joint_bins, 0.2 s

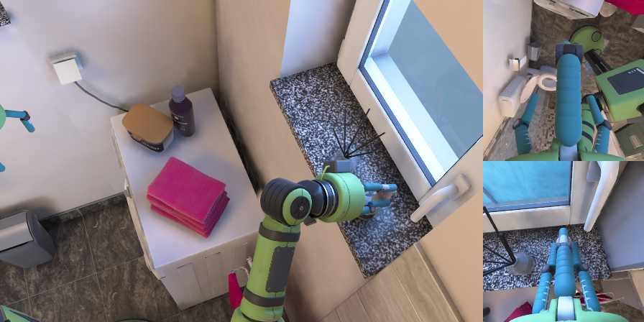R joints 144 40 -116 52 -114 82 -163, 591 -524 656, 59 -66 -47, -49 -75 44, 24. L joints 162 21 -137 62 149 -115 25, 405 214 593, 0 0 -100, 0 -100 0, 102. Torso joints 799. Camera 183 -410 1430, 42 17 -89, 41 -91 1

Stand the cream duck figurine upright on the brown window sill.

128 130 128 132 127 128 131 36 128 128 128 128 128 128 128 255 128
